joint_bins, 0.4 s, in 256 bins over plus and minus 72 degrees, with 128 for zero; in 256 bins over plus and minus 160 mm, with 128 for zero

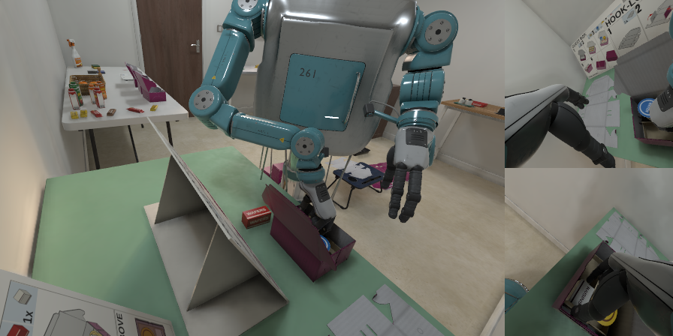R joints 44 12 -79 95 32 -71 34, 337 43 44, -22 -15 -96, 67 69 -26, 35, tips 15 11 125, 15 78 125, 6 45 65. L joints 12 15 -23 137 1 -100 21, 401 165 212, 9 5 -99, -99 11 -8, 96, tips 15 12 123, 21 -106 124, 4 -106 125. Torso joints 401. Base. Camera 823 -45 465, -85 -15 -51, -23 97 10

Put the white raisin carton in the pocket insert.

132 127 131 133 132 120 128 96 128 129 128 128 128 128 128 128 128 128 128 128 128 128 128 128 255 128 128 128 128 128 128 128 128 128 128 128 128 128
